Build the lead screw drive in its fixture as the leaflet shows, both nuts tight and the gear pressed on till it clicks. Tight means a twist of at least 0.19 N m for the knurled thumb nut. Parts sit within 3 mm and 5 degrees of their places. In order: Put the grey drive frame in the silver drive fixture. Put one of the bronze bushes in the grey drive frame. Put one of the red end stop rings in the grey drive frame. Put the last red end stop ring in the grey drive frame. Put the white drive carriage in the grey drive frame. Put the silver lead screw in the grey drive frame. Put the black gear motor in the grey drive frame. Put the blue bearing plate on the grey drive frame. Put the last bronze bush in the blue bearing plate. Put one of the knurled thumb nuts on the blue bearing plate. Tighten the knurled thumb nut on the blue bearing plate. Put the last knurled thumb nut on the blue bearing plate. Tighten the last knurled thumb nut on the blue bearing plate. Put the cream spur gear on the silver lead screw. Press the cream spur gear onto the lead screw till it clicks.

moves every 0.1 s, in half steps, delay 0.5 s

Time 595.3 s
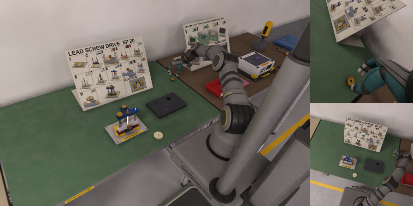C542 R545688530500600500408500540034t512516605i520563605m506563605e584616450

R499504498
R499512498
R497524500500500503500
R497532500t500505500i500497500m500497500
R500528500i500495500m500495500
R500518500500500500500t500507500i500493500m500493500
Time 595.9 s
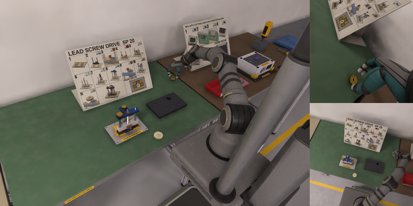C542 R545689530500600500408500540034t512516605i520563605m506563605e584616450

R500508500t500506500
R500504500t500506500i500495500m500495500
Rt500501499i500499500m500499500
R500502500t501506498i500498499m500498499
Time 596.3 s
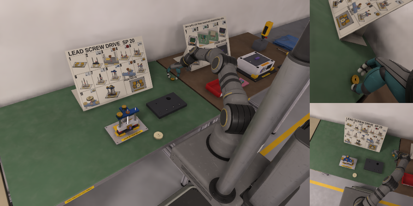C542 R544693530499600500408500540030t512518605i520561605m506561605e584619451

Rt502511497i499495499m499496498
Rt502514496i499494498m499494498
hold
Ri499493498m500494498
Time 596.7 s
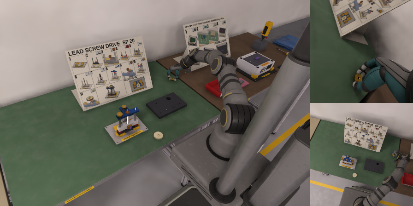C542 R544694530500600500408500540020t512523605i520556606m506555606e584620451

R499482498
R499450496500498500500t501512496
R489416480500492500500
R477390452500484500500
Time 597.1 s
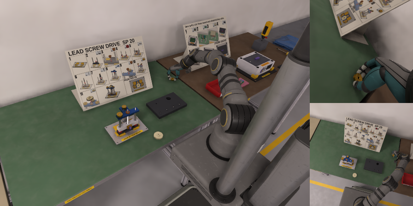C542 R544694530500600500408500540017t513525604i520555605m505555605e584620451

R458386418500476500500
R446396390500468500500
R435412370500462500500
R431426358499458498500
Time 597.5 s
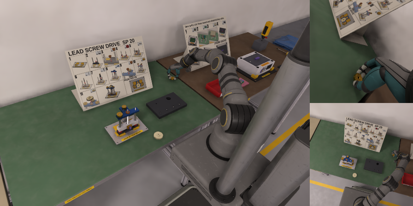C542 R544689530500600500408500539017t513525604i520556605m505555605e584615450

R428438352497454500500t500512497i499492498
R426446349497452500500
R425454348497450500500
R424458346497448500500
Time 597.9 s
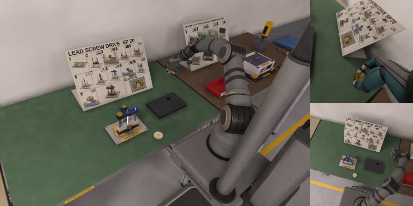C542 R537672515500600501403499525017t513525604i520556605m505555605e585597442

R422464345500448500500
R422468345498448501500
R422474345498450501500
R422478345497452500500
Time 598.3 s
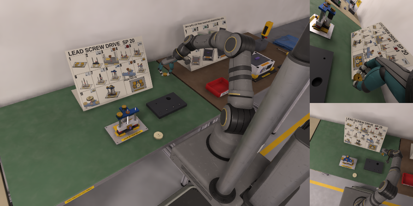C542 R525663492500600501400500500017t513525604i520555605m505554605e584584431

R422484345499454498500
R424488343499458498500
R427498351500462500500t500510497i499494498m500495498
R434506363498470501500t499509498i500495499m500496499
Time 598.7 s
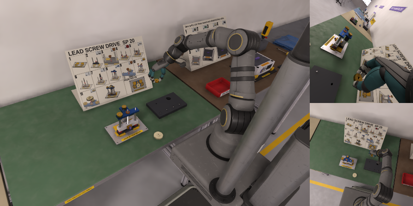C542 R513657467500600501404500472017t512525604i520555605m505554605e582578422

R447518391498478501500t499508498
R464530426498486501500t500509498
R480530459i499496499
R492522483500496500500
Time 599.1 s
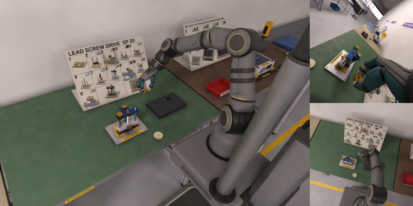C542 R500656442500600501414501450017t512525604i520555605m505554605e577574415

hold
hold
hold
hold
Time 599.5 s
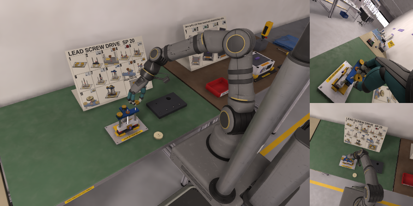C542 R493659427500600500419500441018t511524604i520554605m505555605e574575415

hold
hold
R502498503
Rt502509498i499495499
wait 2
R501500502
hold
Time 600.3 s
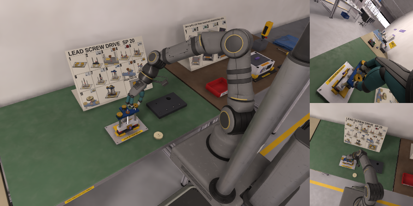C542 R493661427500600500420500441018t511524604i520555605m505555605e573575415

hold
R500502503
R498502501
R498508501
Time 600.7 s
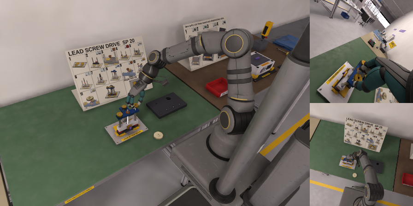C542 R493661427500600500420500441018t512524605i520555606m505555605e574575415

R500512500
R501516502
R501518502
R501514502
hold
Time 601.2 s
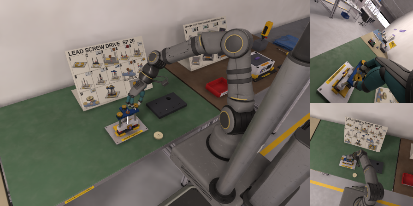C542 R493661427500600500420500441018t512524605i520555606m505555605e573575416

hold
Rt501511497i499494498m500495498
Rt501512497i499493498
Rt501513496m500494498
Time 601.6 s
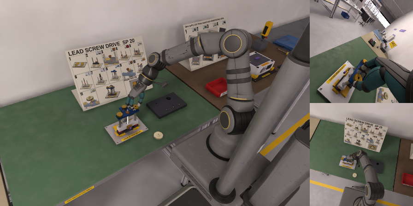C542 R493664427500600500420500441018t512524605i520555606m505555605e573576417

R501502502500522500500
R500502500500564500500
R500502500500602500500
R501504502500624500500
R501504502500622500500
R502504503500598500500
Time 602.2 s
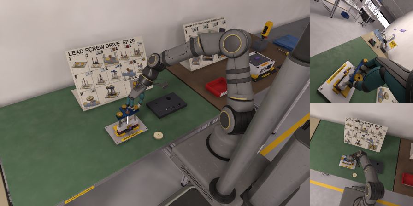C542 R493664427500600500419500442017t512524604i520554605m505554605e573576417

R501502502501574502500
R501502502501556502500
R501502502500550500500
R501502502498548501500
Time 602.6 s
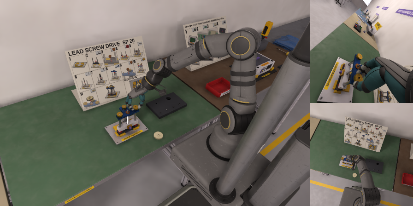C542 R493664427501600500400501497017t512524604i520554605m505554605e575570404

R501502502498550501500
R501502502500554500500
R501502502500558500500e484502474
R500502503501562502500
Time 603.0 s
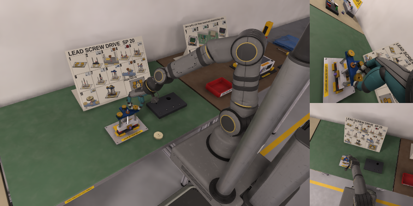C542 R493664427501600500406501533017t512524604i520554605m505554605e574569395

R500502503501564502500
R500502503503582500500t503512497i498493498
R500502503502606499500
R500502503502626499500
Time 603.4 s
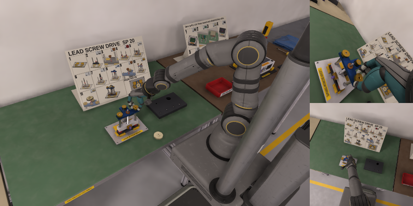C542 R493664427501600499419501558017t511525604i520554605m505554605e573569391

R500502503502638499500
R501502502502642499500
R501502502502644499500
R501502502500642500500
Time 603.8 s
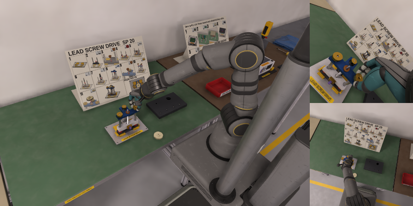C542 R493664427500600499450501587017t512524604i520554605m505554605e568570388

R501502502500642500500
R500502500500612500500
hold
R500502500499530498500
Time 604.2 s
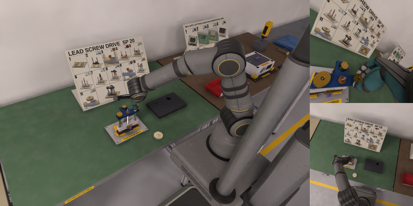C542 R493664427500600500524500597017t512523605i519553605m505553605e554576385

hold
hold
hold
R501500502t501509498i499496499m500497499
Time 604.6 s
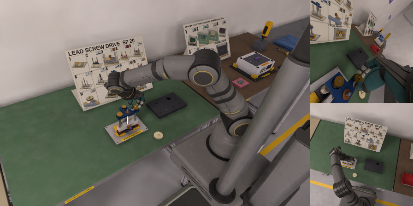C542 R492664427500600500578500563017t512524604i519553605m505554605e542584386

R502496503t500502500i500499500m500499500
R501486502t500499500i500501500m500501500
R501480502
R500478500
R500482500500492500500t501506498i500497499m500498499
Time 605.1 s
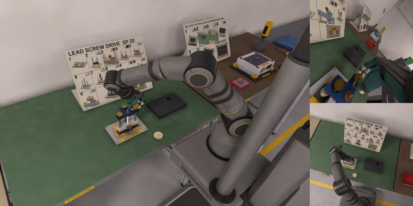C542 R493664427500600500580500560017t512524605i519554605m505554605e541585387

R501490502500454500500t502516496i500493498m500493498
R501498502501406502500t503525491i499488497m500489496
R503500500500370500500t500498501i500501501m500501501
R503500500500352500500t500503499i500498499m500497499
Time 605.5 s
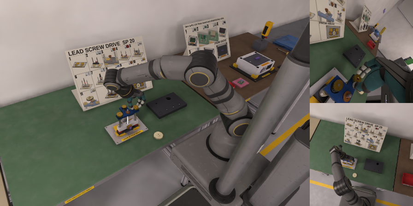C542 R492662427500600500580500560020t512522605i519555605m505555605e542584387

R502500499500346500500t499488504i501504501m500504502
R502500499500344500500
R503500498500344500500m500503502
R504500499498350501500i500501501
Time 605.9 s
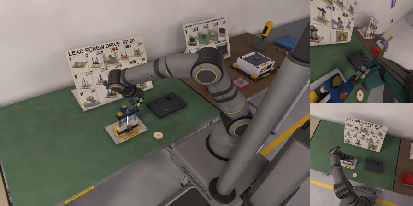C542 R492661427500600500552500585000t514539600i519548604m505548603e549579385

R503498500498378501500
R501498502500410503500
R500498503500436503500
R500498503501448502500
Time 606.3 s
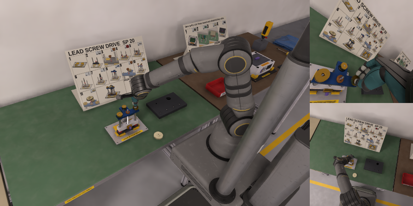C542 R492661427501600500470500595010t513528604i520551605m505551605e566570387

R501498504501452502500
R501498504501452502500
R501500504500450500500
R500500503500444500500
